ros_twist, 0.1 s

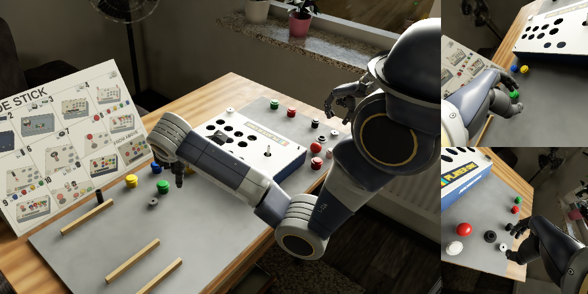R 348 -330 79, 1 0 -100, 100 -9 1, 35, tips 15 22 124, 24 72 125, 6 72 125, -10 40 66, -22 39 59. L 488 208 97, 0 0 -100, -80 60 0, 35, tips 15 -22 124, 24 -71 126, 6 -72 125, -10 -40 66, -21 -39 60. Base. Camera -35 630 715, 53 -58 -62, -73 -68 2

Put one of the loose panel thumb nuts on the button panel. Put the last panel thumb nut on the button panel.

right_twist: {linear: {x: 0.001, y: -0.008, z: -0.027}, angular: {x: 0.00, y: 0.00, z: 0.00}}
right_gripper: {position: 0.035}
right_thumb: {thumb_x: 0.000, thumb_y: 0.000, thumb_z: 0.000}
right_index: {index_x: 0.000, index_y: 0.000, index_z: 0.000}
right_middle: {middle_x: 0.000, middle_y: 0.000, middle_z: 0.000}
right_ring: {ring_x: 0.000, ring_y: 0.000, ring_z: 0.000}
right_little: {little_x: 0.000, little_y: 0.000, little_z: 0.000}
left_twist: {linear: {x: 0.082, y: 0.107, z: -0.025}, angular: {x: -0.02, y: 0.04, z: 0.69}}
left_gripper: {position: 0.035}
left_thumb: {thumb_x: 0.000, thumb_y: 0.000, thumb_z: 0.000}
left_index: {index_x: 0.000, index_y: 0.000, index_z: 0.000}
left_middle: {middle_x: 0.000, middle_y: 0.000, middle_z: 0.000}
left_ring: {ring_x: 0.000, ring_y: 0.000, ring_z: 0.000}
left_little: {little_x: 0.000, little_y: 0.000, little_z: 0.000}
cmd_vel: {linear: {x: 0.000, y: 0.000}, angular: {z: 0.00}}
